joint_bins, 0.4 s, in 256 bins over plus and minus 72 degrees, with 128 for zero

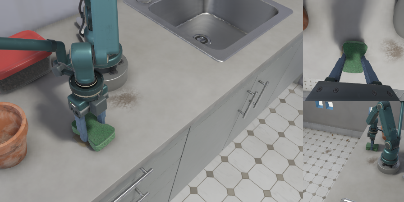R joints 34 21 130 1 29 -41, 156 -154 19, 0 1 -100, -9 100 1, 46. Camera 528 -381 600, -44 51 -74, 70 71 8

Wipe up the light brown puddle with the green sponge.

140 138 108 128 137 116 140
